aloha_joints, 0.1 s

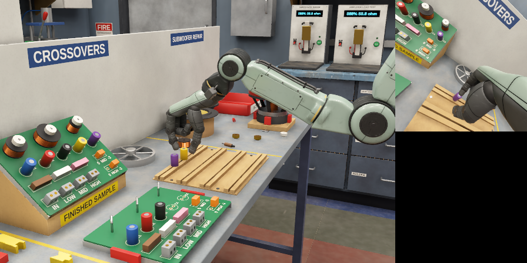R joints -39 18 98 -8 -77 12, 566 379 929, 4 2 -100, 90 44 4, 17, tips 19 31 149, 20 82 150, 8 52 89, -13 48 80. Torso joints 700. Base. Camera -332 948 1279, 79 -54 -28, -56 -83 0
[-0.677, 0.306, 1.716, -0.140, -1.344, 0.204, 0.14, 0.019, 0.031, 0.149, 0.020, 0.082, 0.150, 0.008, 0.052, 0.089, -0.013, 0.048, 0.080, 0.700, 0.000, 0.000, 0.000]

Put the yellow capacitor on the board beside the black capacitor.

[-0.604, 0.314, 1.692, -0.098, -1.310, 0.137, 0.14, 0.020, 0.032, 0.149, 0.020, 0.081, 0.150, 0.008, 0.052, 0.089, -0.013, 0.048, 0.079, 0.700, 0.000, 0.000, 0.000]
